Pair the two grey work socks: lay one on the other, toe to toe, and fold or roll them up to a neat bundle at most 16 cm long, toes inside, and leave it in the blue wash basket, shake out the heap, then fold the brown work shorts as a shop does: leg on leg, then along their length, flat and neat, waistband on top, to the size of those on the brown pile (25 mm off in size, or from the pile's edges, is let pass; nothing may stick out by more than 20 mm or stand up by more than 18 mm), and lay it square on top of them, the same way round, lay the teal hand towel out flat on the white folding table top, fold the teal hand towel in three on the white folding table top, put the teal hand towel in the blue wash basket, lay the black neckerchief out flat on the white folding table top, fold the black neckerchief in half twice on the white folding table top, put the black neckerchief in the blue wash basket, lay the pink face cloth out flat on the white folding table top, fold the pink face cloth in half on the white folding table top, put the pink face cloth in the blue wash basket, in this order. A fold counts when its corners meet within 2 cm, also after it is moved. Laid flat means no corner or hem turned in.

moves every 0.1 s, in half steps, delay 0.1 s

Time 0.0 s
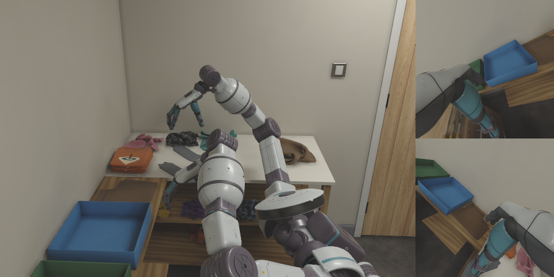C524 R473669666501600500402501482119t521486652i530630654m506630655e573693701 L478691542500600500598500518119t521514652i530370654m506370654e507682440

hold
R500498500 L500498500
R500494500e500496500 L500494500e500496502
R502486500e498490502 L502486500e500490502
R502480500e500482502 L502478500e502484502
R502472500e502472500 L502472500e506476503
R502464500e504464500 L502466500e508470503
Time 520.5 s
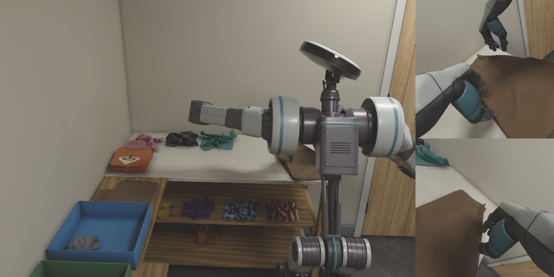C524 R655734753499600500483500599030t522533653i530583655m506584654e740718656 L611736718501600501478501403051t521477653i530407654m506406654e490664693

R467504575502504498500 L491502529500490500500e502494502
R461504575502504498500 L491500531500492500500
R455504574502504500500 L491500531502492500500
R451508574502504500500e441494553 L491504529500490500500
R447510572e439492553 L493504530500490500500
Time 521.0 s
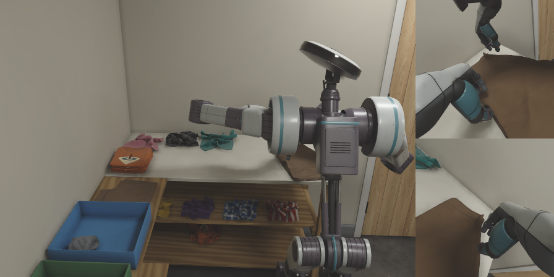C524 R646735772499600500487500599030t522533653i530583655m506584654e725717670 L608737726500600501486501401051t521477653i530407654m506406654e490664693

R450512566502504500500e442492547 L493504530500492500500
R453512558 L496502526502494500500
R462510545 L496502518502494500500
R471508532504502500500 L497502512500496500500
R485506515 L497502506500498500500
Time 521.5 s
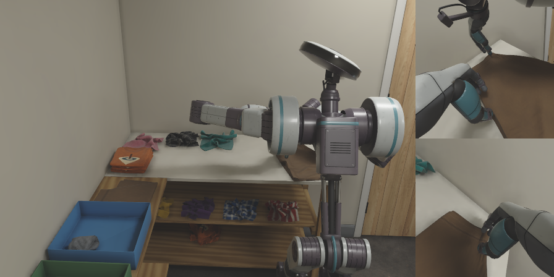C524 R634737788499600500489500599030t522533653i530583655m506584654e711715680 L607738732500600501492501400051t521477653i530407654m506406654e491664694

hold
R500500500
R500500500500500500500
Rt500502499i500497499
R500502500500496500500t500505499i500493499m500496500
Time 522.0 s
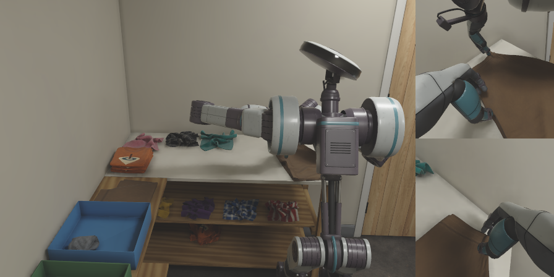C524 R633737789499600501490499599029t522533653i530582655m506584654e711715680 L607738733500600501493501400051t521477653i530407654m506406654e491664694

R500502502500490500500t500505500i500494500
R500500504500484500500i500496500m500495500
R497500506500478500500t500503500i500497500m500495500
R495500506500472500500t500504500m500495500
R497500506500466500500t500502500m500500499
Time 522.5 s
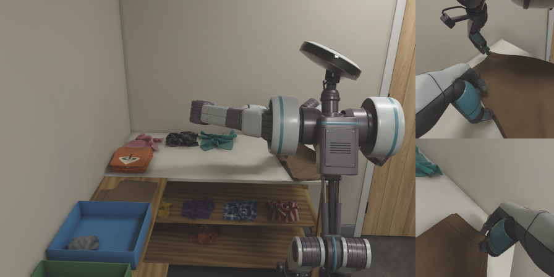C524 R632738790500600501474499596016t522539653i530575654m506576654e712713681 L607738733500600501493501400051t521477653i530407654m506406654e491664694

R497500508500464500500t500510497i500493498m500498499
R497500508500464500500t499501500i500499500m500499500
R495500506500464502500t500504499i500498499m500499500
R497502506500464502500t501509497i500494498m500497499
R497502508500466500500t500498501i500502501m500499501
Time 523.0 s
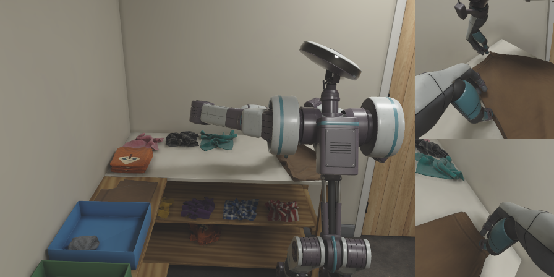C524 R631738791499600501444499583005t522547651i530570653m506574653e715709683 L607738733500600501493501400051t521477653i530407654m506406654e491664694

R497500508500466500500t500501500i500500501m500499500
R495502506500464500500t499493503i500506502m500501501
R498504504500464500500t500496501
R497502506500464500500
R499502506500466500500
